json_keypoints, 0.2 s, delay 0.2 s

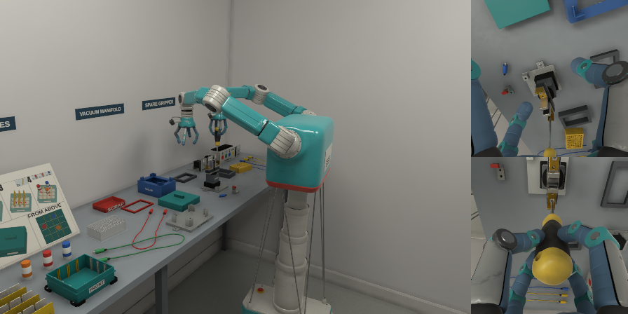R 465 -25 1148, -1 0 -100, 65 -76 -1, 23, tips 0 -15 123, 20 0 122, 0 21 122, -18 0 122. L 552 157 1128, 0 0 -100, 94 35 0, 60, tips 0 37 123, 95 0 110, 0 -36 123, -93 0 111. Base. Camera -329 1670 1549, 36 -89 -27, -92 -39 4
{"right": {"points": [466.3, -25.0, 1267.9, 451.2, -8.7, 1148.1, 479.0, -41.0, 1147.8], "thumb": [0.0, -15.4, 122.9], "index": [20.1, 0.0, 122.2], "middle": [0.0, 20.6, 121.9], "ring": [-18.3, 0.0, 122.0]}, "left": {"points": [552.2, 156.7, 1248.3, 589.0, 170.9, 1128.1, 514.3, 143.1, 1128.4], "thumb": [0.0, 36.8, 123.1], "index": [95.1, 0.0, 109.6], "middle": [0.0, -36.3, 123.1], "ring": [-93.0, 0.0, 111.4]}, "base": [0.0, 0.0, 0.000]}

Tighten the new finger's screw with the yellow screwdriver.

{"right": {"points": [468.3, -25.6, 1266.4, 471.0, -10.8, 1146.6, 463.8, -37.3, 1146.3], "thumb": [3.0, 14.6, 100.9], "index": [-21.9, -1.0, 85.2], "middle": [9.0, -19.5, 90.9], "ring": [16.7, -1.0, 93.9]}, "left": {"points": [552.4, 156.7, 1248.3, 589.5, 170.9, 1128.1, 514.3, 143.0, 1128.4], "thumb": [0.0, 37.1, 123.5], "index": [96.6, 0.0, 108.2], "middle": [0.0, -36.7, 123.1], "ring": [-96.0, 0.0, 108.5]}}
